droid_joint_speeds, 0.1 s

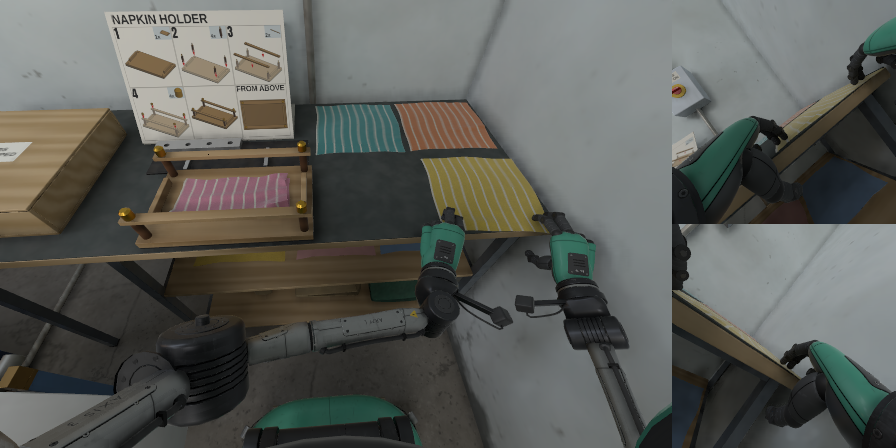R joints -20 16 26 102 -16 10 41, 455 -480 -22, 77 -20 -61, 59 -15 79, 68, tips 15 6 124, 24 89 125, 7 89 125, -10 40 66, -21 39 59. L joints 44 -10 -88 70 -49 -59 94, 466 -271 -18, 65 -27 -71, -66 27 -70, 69, tips 15 -6 125, 24 -90 126, 6 -90 126, -10 -40 66, -22 -40 59. Torso joints 226. Base. Head -4 44. Camera 143 -5 468, 61 -5 -79, -7 -100 1

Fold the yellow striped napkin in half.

[-0.05, -0.02, 0.02, 0.05, 0.01, 0.01, 0.00, 0.32, 0.000, 0.000, 0.000, 0.000, 0.000, 0.000, 0.000, 0.000, 0.000, 0.000, 0.000, 0.000, 0.000, 0.000, 0.000, -0.04, 0.02, -0.02, 0.06, -0.02, -0.05, -0.02, 0.33, 0.000, 0.000, 0.000, 0.000, 0.000, 0.000, 0.000, 0.011, -0.009, 0.000, 0.000, 0.000, 0.000, 0.000, 0.000, 0.000, 0.000, 0.000, 0.00, 0.00, 0.00]
